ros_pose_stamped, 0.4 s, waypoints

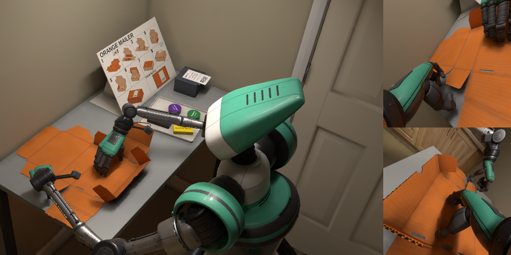R 562 -41 816, 2 1 -100, 0 100 1, 89, tips 15 -5 125, 21 98 125, 4 100 125, -12 99 122, -28 99 105. L 669 184 822, 10 -11 -99, -74 66 -15, 27, tips 17 -18 106, 16 -76 107, 6 -44 74, -10 -40 66, -21 -39 60. Base. Camera -243 1056 2158, 32 -70 -64, -86 -50 12
right_pose: {position: {x: 0.5616, y: -0.0408, z: 0.8162}, orientation: {x: 0.000, y: 1.000, z: 0.007, w: 0.012}}
right_gripper: {position: 0.0887}
right_thumb: {thumb_x: 0.0150, thumb_y: -0.0047, thumb_z: 0.1248}
right_index: {index_x: 0.0213, index_y: 0.0983, index_z: 0.1254}
right_middle: {middle_x: 0.0040, middle_y: 0.0996, middle_z: 0.1252}
right_ring: {ring_x: -0.0122, ring_y: 0.0994, ring_z: 0.1216}
right_little: {little_x: -0.0275, little_y: 0.0989, little_z: 0.1051}
left_pose: {position: {x: 0.6690, y: 0.1844, z: 0.8224}, orientation: {x: -0.408, y: 0.910, z: -0.071, w: 0.022}}
left_gripper: {position: 0.0271}
left_thumb: {thumb_x: 0.0174, thumb_y: -0.0179, thumb_z: 0.1062}
left_index: {index_x: 0.0161, index_y: -0.0762, index_z: 0.1073}
left_middle: {middle_x: 0.0063, middle_y: -0.0436, middle_z: 0.0739}
left_ring: {ring_x: -0.0097, ring_y: -0.0405, ring_z: 0.0661}
left_little: {little_x: -0.0212, little_y: -0.0392, little_z: 0.0598}
base: {forward: 0.0000, left: 0.0000, turn_left: 0.000}

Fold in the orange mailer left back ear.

right_pose: {position: {x: 0.5617, y: -0.0419, z: 0.7998}, orientation: {x: 0.000, y: 1.000, z: 0.003, w: 0.004}}
right_gripper: {position: 0.0864}
right_thumb: {thumb_x: 0.0147, thumb_y: 0.0004, thumb_z: 0.1248}
right_index: {index_x: 0.0212, index_y: 0.0980, index_z: 0.1248}
right_middle: {middle_x: 0.0031, middle_y: 0.1043, middle_z: 0.1254}
right_ring: {ring_x: -0.0122, ring_y: 0.0994, ring_z: 0.1219}
right_little: {little_x: -0.0274, little_y: 0.0991, little_z: 0.1055}
left_pose: {position: {x: 0.6728, y: 0.1663, z: 0.8082}, orientation: {x: -0.402, y: 0.913, z: -0.071, w: 0.020}}
left_gripper: {position: 0.0268}
left_thumb: {thumb_x: 0.0170, thumb_y: -0.0176, thumb_z: 0.1060}
left_index: {index_x: 0.0159, index_y: -0.0764, index_z: 0.1068}
left_middle: {middle_x: 0.0063, middle_y: -0.0428, middle_z: 0.0745}
left_ring: {ring_x: -0.0098, ring_y: -0.0408, ring_z: 0.0662}
left_little: {little_x: -0.0215, little_y: -0.0386, little_z: 0.0599}
base: {forward: -0.0003, left: -0.0002, turn_left: 0.000}
